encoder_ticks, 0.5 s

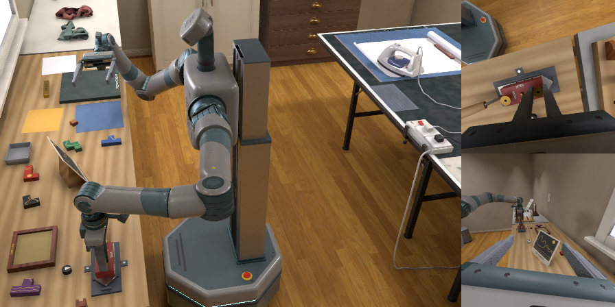R joints 33 42 8 126 -69 79 -12, 489 -197 1082, 23 95 -23, 96 -26 -11, 128. L joints -30 96 28 107 -85 86 -166, 456 581 867, 0 0 -100, 9 100 0, 25. Torso joints 591. Base. Camera 281 1664 2016, -15 -80 -58, -98 18 1
2418,2523,2134,3484,1263,2945,1910,128,1709,3146,2361,3263,1078,3027,164,25,591,0,0,2048

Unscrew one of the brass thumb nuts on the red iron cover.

2419,2524,2134,3484,1263,2944,1911,128,1714,3145,2359,3262,1079,3028,777,15,591,0,0,2048
